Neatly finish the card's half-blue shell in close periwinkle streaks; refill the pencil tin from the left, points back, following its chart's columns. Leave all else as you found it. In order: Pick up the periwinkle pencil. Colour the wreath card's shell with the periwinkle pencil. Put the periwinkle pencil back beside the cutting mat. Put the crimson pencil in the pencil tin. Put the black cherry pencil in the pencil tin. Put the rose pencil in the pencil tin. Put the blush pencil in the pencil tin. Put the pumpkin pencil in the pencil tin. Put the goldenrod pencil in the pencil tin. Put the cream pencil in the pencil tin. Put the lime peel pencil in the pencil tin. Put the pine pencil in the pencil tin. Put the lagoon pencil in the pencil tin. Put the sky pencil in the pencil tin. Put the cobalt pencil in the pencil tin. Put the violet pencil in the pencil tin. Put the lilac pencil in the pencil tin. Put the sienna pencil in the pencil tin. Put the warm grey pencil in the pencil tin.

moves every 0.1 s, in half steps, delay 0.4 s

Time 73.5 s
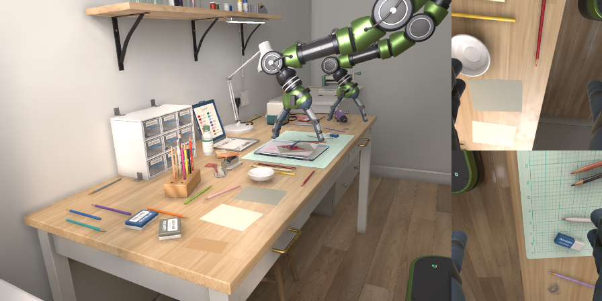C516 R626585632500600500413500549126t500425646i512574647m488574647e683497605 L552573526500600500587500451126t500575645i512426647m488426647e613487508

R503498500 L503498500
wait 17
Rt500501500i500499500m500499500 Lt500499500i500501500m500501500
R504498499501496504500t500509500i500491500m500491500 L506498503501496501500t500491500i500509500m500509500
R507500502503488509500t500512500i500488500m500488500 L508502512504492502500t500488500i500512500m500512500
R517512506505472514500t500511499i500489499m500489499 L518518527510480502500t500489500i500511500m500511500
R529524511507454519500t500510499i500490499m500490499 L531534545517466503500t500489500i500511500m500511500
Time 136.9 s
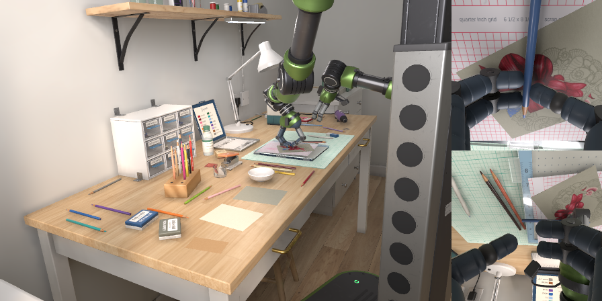C516 R591580617473591532447514416017t500483629i512517631m488517631e668544538 L562609614500600500584500445005t500512629i512489630m488489630e553530541

Lt500501501
hold
hold
L492492497500494500500
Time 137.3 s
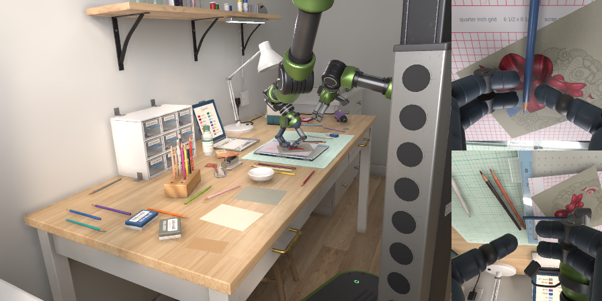C516 R591580617473591532447514416017t500483629i512517631m488517631e668544538 L562609614500600500584500445016t500517629i512484630m488484630e553530541

L480484491500488500500
L455476476501474501500
L432472457501458501500
L411464436503442500500
L399458417504430502500
L395452401504426502500
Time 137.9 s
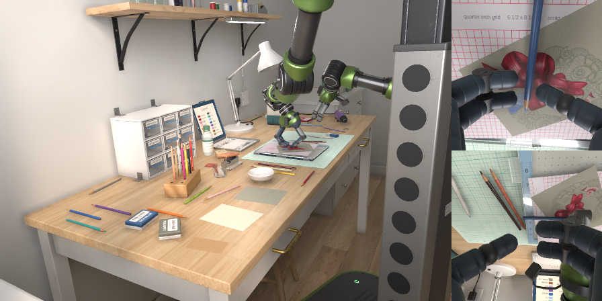C516 R591580617473591532447514416017t500483629i512517631m488517631e668544538 L560607614500600500586500449016t500518629i512484630m488484630e552532538

L398448390504424502500
L403444383503424500500
L407440379501422501500
L410438376501422501500
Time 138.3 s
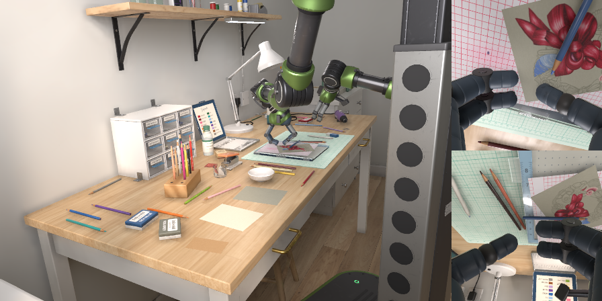C516 R591580617473591532447514416017t500483629i512517631m488517631e668544538 L545602603499600502598501479016t500518629i512484630m488484630e548542520

L410438373501424501500
L413438370501424501500
L414436369501424501500
L416438368501424501500
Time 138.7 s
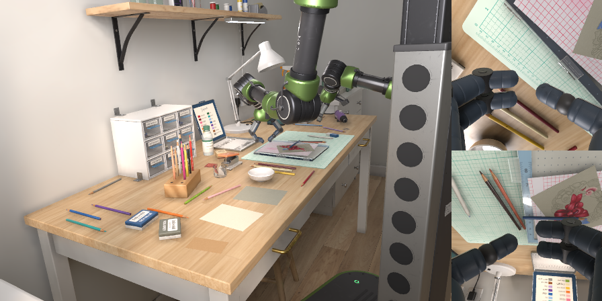C516 R591580617473591532447514416017t500483629i512517631m488517631e668544538 L529592585498600503597501522016t500518629i512484630m488484630e550548499

L417438366500424500500
L419442365499424501500
L419444365499424501500
L417446364499424501500
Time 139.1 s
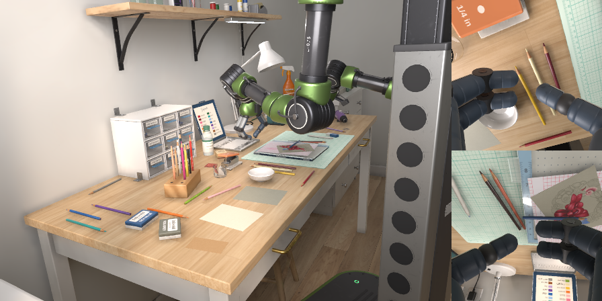C516 R591580617473591532447514416017t500483629i512517631m488517631e668544538 L515582563497600503579501562016t500518629i512484630m488484630e556549485

L416450365499424499500
L413456365499424499500
L410462365499422499500
L407470365499420499500
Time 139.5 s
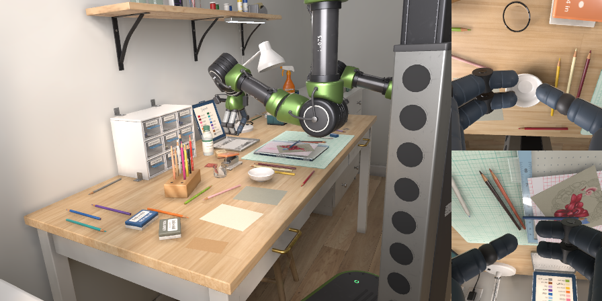C516 R591580617473591532447514416017t500483629i512517631m488517631e668544538 L501572541496600502546500589016t500518629i512484630m488484630e563549481

L404480365499418499500
L402496367499418499500
L396516373500418497500
L394542386500422497500
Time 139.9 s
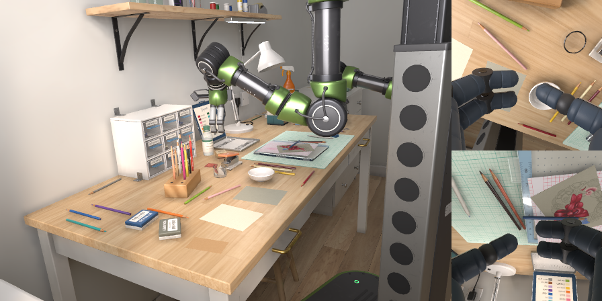C516 R591580617473591532447514416017t500483629i512517631m488517631e668544538 L487565519497600501503499600016t500518629i512484630m488484630e562549483

L396570403500430497500
L407596425499444499500
L423614449497460500500
L446614469499476501500
